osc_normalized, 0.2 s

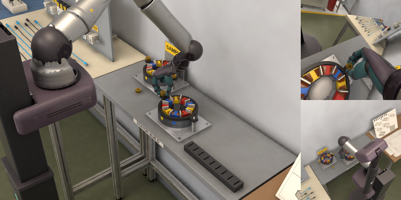R 490 40 938, 0 -1 -100, -42 91 -1, 18, tips 15 29 124, 23 62 125, 6 61 125, -10 41 57, -22 41 51. Base. Camera -268 -969 1806, 46 67 -58, 81 -58 -2

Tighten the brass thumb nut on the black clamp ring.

[0.007, -0.004, 0.000, -0.005, -0.010, -0.690, 0.94, 0.000, 0.000, 0.000, 0.000, 0.000, 0.000, 0.000, 0.000, 0.000, -0.006, 0.005, -0.003, -0.002, 0.005, -0.007, 0.000, 0.000, 0.000]
